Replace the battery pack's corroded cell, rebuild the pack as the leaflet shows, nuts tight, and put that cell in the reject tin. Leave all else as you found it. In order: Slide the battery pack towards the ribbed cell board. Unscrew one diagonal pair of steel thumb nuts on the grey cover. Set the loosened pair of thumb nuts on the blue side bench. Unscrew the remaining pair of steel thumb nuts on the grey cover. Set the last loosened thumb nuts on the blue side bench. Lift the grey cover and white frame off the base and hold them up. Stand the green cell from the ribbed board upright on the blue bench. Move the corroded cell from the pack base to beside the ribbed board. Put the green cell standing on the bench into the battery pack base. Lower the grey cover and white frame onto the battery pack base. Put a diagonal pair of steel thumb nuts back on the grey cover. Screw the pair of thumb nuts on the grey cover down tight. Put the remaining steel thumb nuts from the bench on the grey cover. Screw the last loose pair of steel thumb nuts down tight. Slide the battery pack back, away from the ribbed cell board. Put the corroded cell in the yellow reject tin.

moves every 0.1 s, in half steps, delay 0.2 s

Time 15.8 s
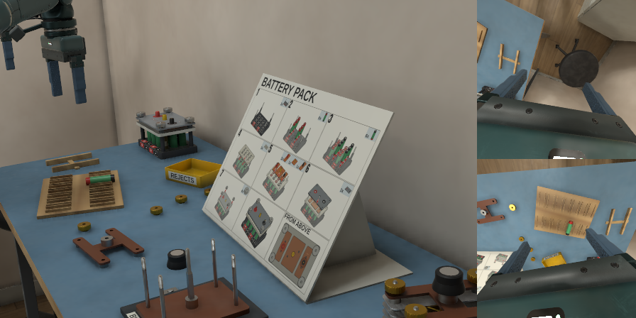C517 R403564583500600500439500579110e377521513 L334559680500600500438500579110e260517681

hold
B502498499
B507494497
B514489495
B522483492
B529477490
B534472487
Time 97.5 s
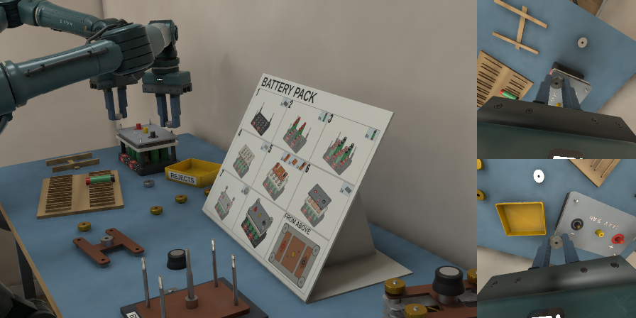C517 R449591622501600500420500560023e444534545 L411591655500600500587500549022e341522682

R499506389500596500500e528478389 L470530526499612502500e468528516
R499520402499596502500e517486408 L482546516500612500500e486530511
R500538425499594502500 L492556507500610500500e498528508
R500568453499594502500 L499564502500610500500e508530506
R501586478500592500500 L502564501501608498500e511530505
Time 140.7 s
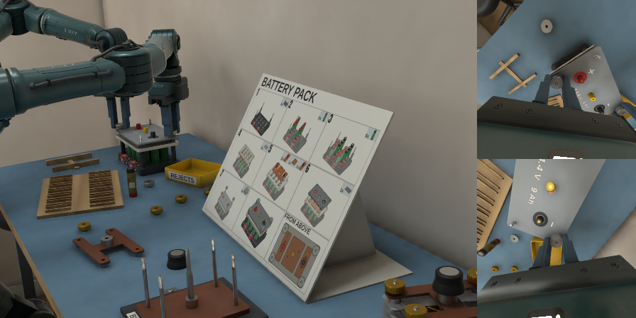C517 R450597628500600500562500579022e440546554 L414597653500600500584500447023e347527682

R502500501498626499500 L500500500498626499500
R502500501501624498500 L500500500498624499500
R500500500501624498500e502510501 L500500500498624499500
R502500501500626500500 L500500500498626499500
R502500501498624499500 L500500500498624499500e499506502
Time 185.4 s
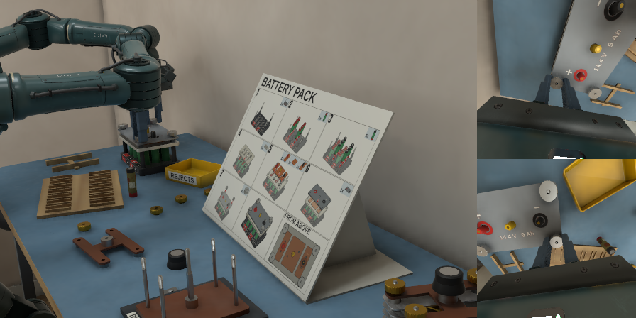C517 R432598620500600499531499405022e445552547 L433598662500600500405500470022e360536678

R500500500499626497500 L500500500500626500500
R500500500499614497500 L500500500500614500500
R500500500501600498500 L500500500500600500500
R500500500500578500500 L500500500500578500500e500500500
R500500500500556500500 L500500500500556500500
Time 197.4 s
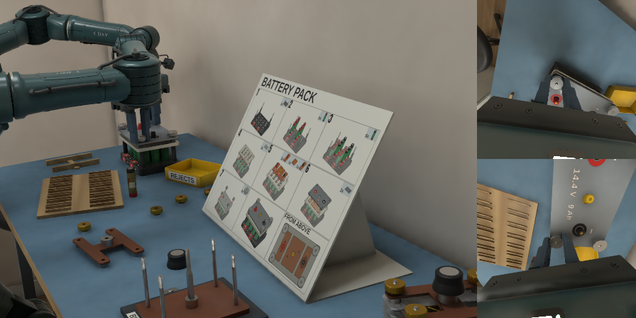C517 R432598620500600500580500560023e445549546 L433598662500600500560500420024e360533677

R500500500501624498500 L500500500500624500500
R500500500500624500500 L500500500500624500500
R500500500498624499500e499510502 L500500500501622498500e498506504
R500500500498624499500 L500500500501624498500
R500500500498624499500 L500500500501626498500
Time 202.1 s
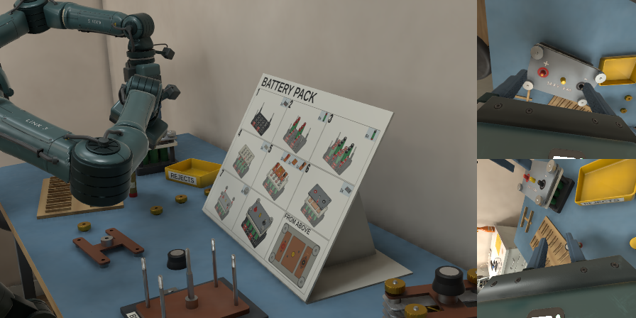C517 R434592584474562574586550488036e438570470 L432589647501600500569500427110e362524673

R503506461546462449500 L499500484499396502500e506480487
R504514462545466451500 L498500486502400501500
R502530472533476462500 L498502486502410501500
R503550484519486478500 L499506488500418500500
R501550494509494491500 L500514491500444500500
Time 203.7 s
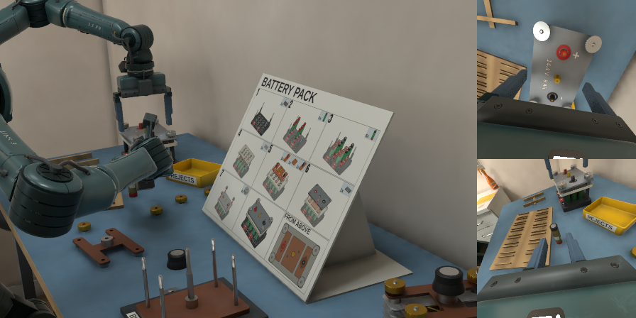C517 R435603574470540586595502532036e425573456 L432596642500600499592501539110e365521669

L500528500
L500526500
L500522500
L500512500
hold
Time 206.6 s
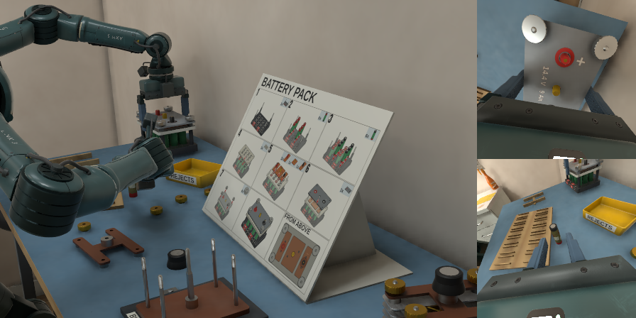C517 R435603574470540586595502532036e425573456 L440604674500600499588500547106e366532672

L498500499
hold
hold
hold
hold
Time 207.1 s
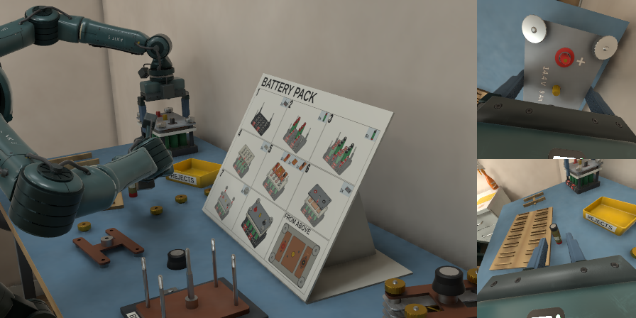C517 R435603574470540586595502532036e425573456 L440605674500600499588500547107e367533672

L500500500
L500486500
L498468499
L496450498
L493442497e487466499
L468446489e466460511
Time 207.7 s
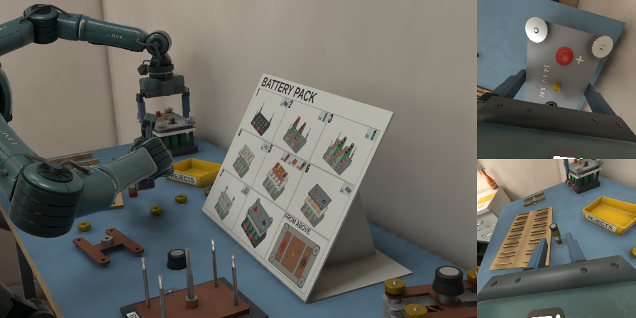C517 R435603574470540586595502532036e425573456 L439600674500600499588500547110e366530672

L439452480e441456523
L421458476
L418460473
L416460472
L414460471
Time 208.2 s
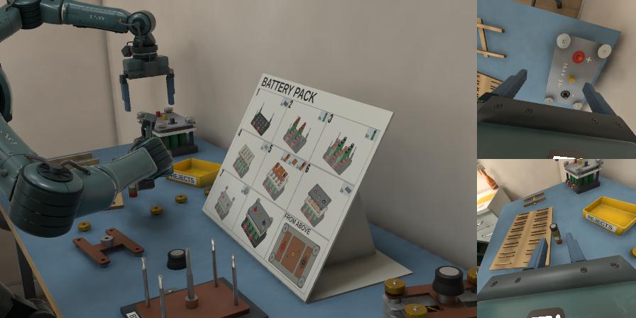C517 R435603574470540586595502532036e425573457 L427587669501600500588500547110e351520677

L414460471
L418460473
L422462472
L430466476
L449474482
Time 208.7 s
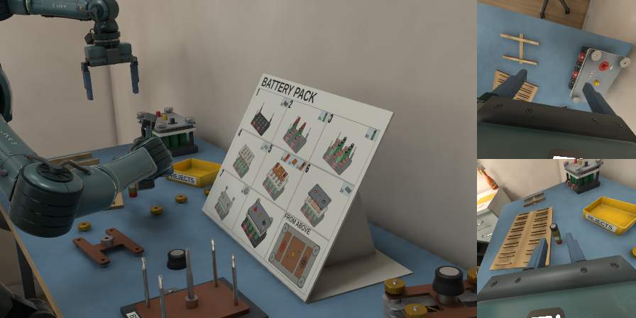C517 R435603574470540586595502532036e425573456 L405577662501600500588499547110e331516682

L466484488
L483492494
hold
hold
hold
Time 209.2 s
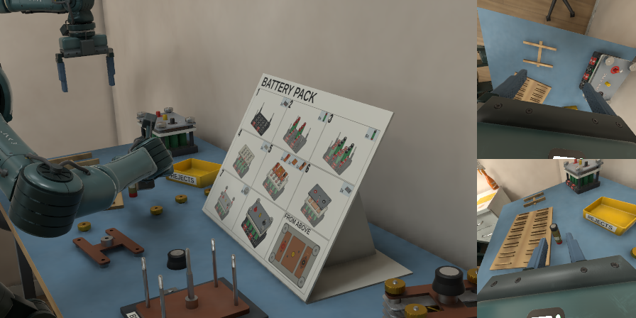C517 R435603574470540586595502532036e425573456 L395572658500600499588500547110e324516682

R493506514499498497496
R487514527
R482518538501498498500
R481520540501500498500
R486516535
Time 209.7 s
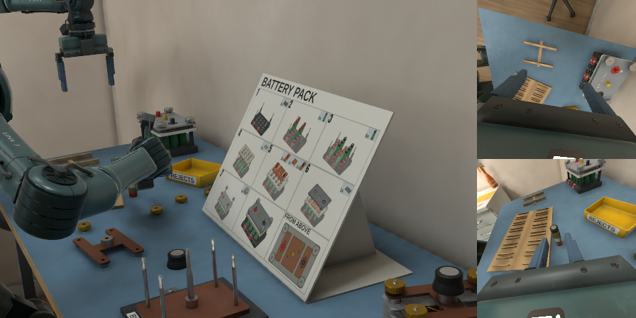C517 R433605577470541586594501533032e427577460 L395572658500600499588500547110e324516682

R491512524499500497468
R496506514
hold
hold
R500498500
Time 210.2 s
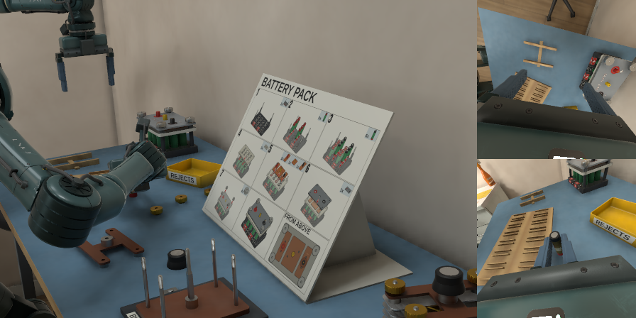C517 R430608584470541586594500533017e429581464 L395572658500600499588500547110e324516682

R501484498
R502464501
R508436506490500498500
R515422516477498493500
R528442529457498484500
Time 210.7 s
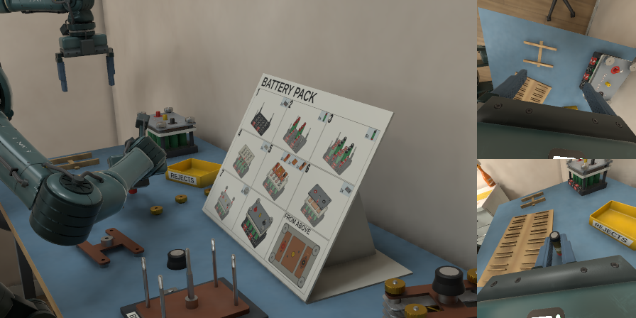C517 R431603584470542586594500533017e431578465 L395572658500600499588500547110e324516682

R543474540440498478500
R555498543430500476500
R556506542426502474500
R553510538429502473500
R553508538429500473500
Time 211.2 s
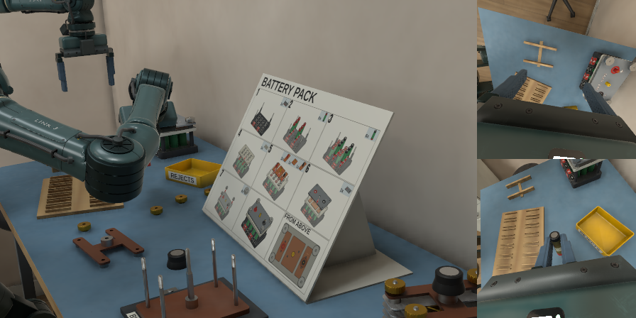C517 R441594593479580556594501534017e449567494 L395572658500600499588500547110e324516682

R556506537428500475500
R554502536428500475500
R550504535432498475500e469424656
R546506533438498477500e449424646 Le500496500
R538520527449500481500e441448627
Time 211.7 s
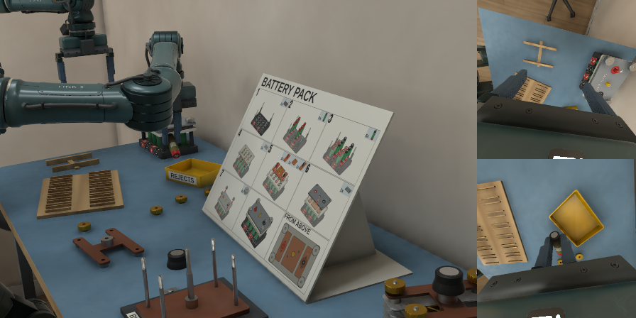C517 R455595603501600495595501532017e449549536 L395572658500600499588500547110e324516682

R528544520464500487500e443490597
R517554510479498492500
R507544503
R500528500
hold
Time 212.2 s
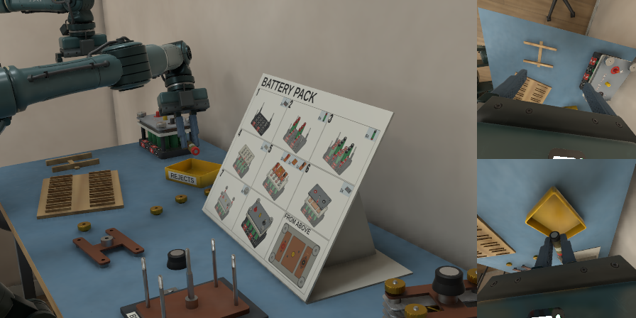C517 R462603608513591461595500533017e438546557 L395572658500600499588500547110e324516682

hold
hold
hold
R500514500
R500526500
R500536500
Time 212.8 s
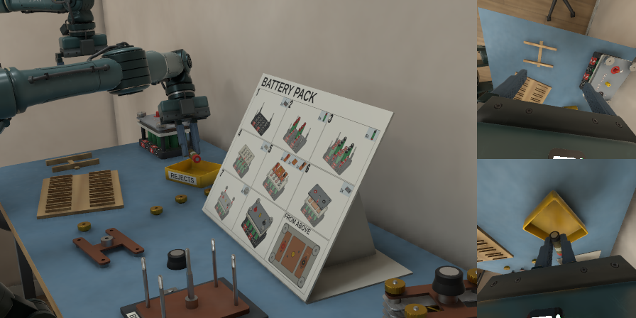C517 R462605608513591461594500533017e438546557 L395572658500600499588500547110e324516682

R502538501
R501536498
R500528500
R500520500
R500514500
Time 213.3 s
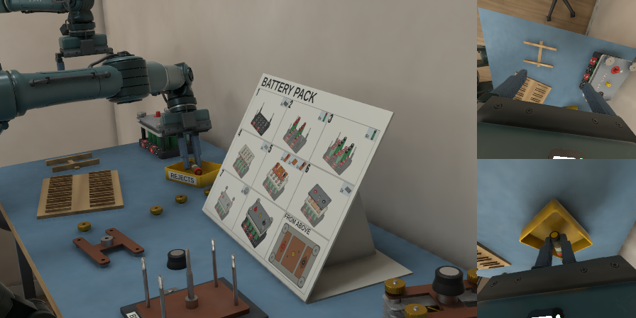C517 R463614608513591461594500533017e438551558 L395572658500600499588500547110e324516682

R500508500
hold
hold
R500504500500500500514
hold
R500502500
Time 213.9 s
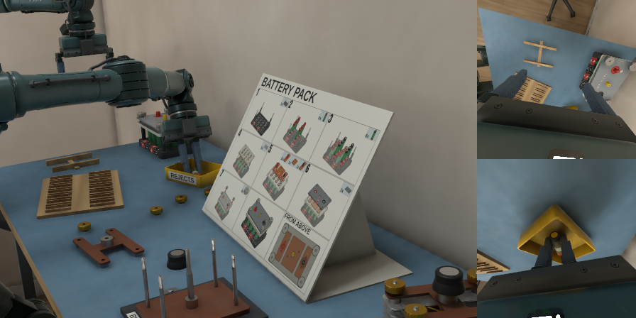C517 R463617608513591461594500533017e437553558 L395572658500600499588500547110e324516682

hold
R500498500
R500480500
R500460500
R499436497 L500500500
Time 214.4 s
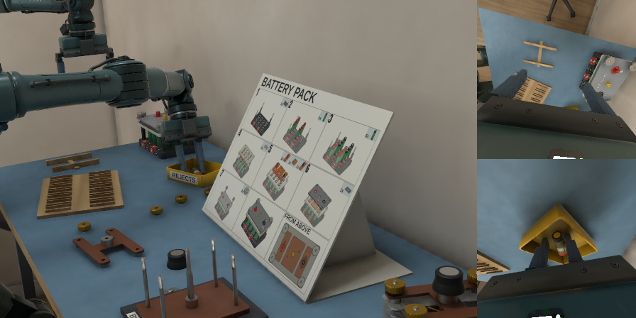C517 R463617608513591461594500533031e438552558 L395572658500600499588500547110e324516682

R499426488500500500540
R496426461500500500540e530444450
R494440433500500500540e538428425
R492448413500500500540e537426416
R491452405497502501540e527428409
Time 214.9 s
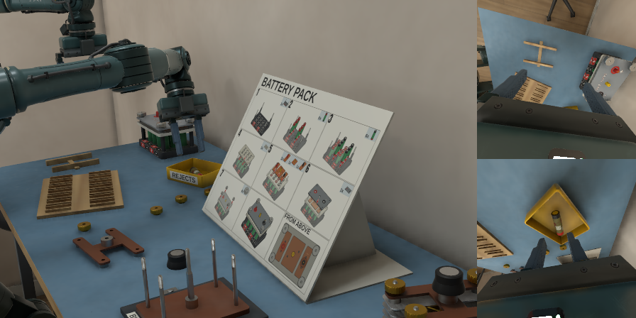C517 R462602605514591462594500533046e441543553 L395572658500600499588500547110e324516682

R491456407499502502540e519438412
R491462416499502502537e513454420
R492472437
R495482460
R498492481
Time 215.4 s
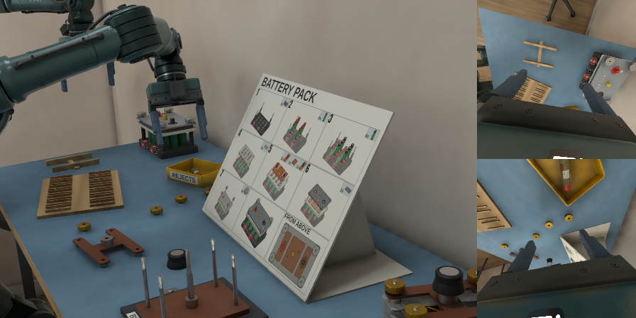C517 R460589580514591462594500533095e448525527 L395572658500600499588500547110e324516682

hold
hold
hold
R500500500
hold
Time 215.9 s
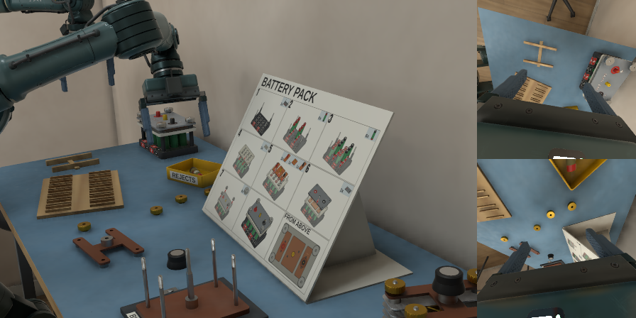C517 R459587577513591462595500533110e449524525 L395572658500600499588500547110e324516682

hold
hold
hold
hold
hold
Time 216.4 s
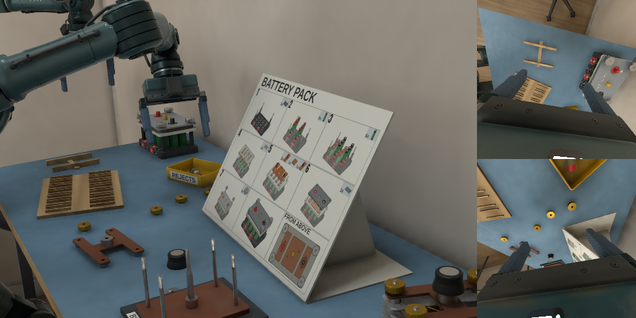C517 R459587577513591461595500533110e449524525 L395572658500600499588500547110e324516682

done
